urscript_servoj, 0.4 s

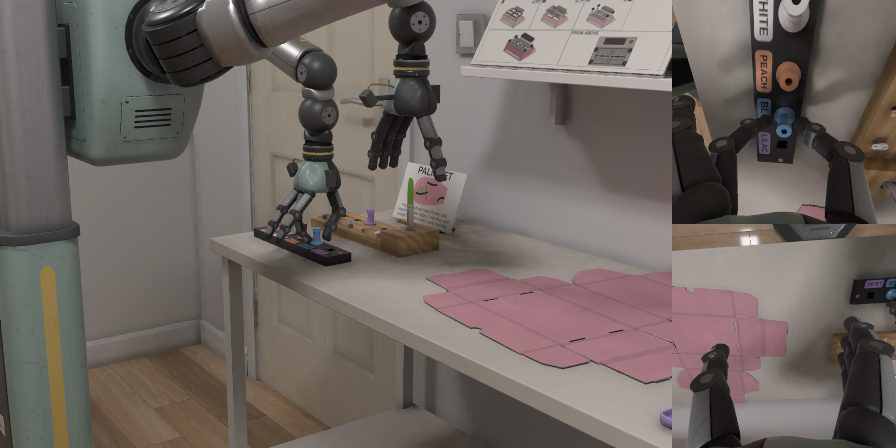R joints 118 46 -107 119 -84 18 70, 463 -225 208, 0 0 -100, -1 100 0, 126, tips 0 -75 145, 23 74 147, 0 74 147, -23 74 147. L joints 97 15 -113 106 -68 3 -1, 448 39 40, -3 0 -100, 100 -2 -3, 26, tips 0 22 145, 23 -96 134, 0 -21 146, -23 -99 132. Torso joints 688. Base. Camera -445 -1340 448, 55 80 -23, 83 -56 -1
servoj([2.0520, 0.8094, -1.8696, 2.0733, -1.4619, 0.3107, 1.2265]) # right
rq_move(0) # right
set_thumb([0.000, -0.075, 0.145]) # right
set_index([0.023, 0.074, 0.147]) # right
set_middle([0.000, 0.074, 0.147]) # right
set_ring([-0.023, 0.074, 0.147]) # right
servoj([1.7015, 0.2665, -1.9680, 1.8487, -1.1905, 0.0457, -0.0258]) # left
rq_move(203) # left
set_thumb([0.000, 0.022, 0.145]) # left
set_index([0.023, -0.096, 0.134]) # left
set_middle([0.000, -0.021, 0.146]) # left
set_ring([-0.023, -0.099, 0.132]) # left
set_torso([0.688])
set_base([0.000, 0.000, 0.0000])

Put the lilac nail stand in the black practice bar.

servoj([2.0523, 0.8098, -1.8695, 2.0744, -1.4621, 0.3105, 1.2272]) # right
servoj([1.7268, 0.2742, -1.9477, 1.8663, -1.2101, 0.0699, -0.0150]) # left
rq_move(202) # left
set_index([0.023, -0.102, 0.130]) # left
set_middle([0.000, -0.022, 0.146]) # left
set_ring([-0.023, -0.103, 0.129]) # left
set_base([0.000, 0.000, 0.0001])
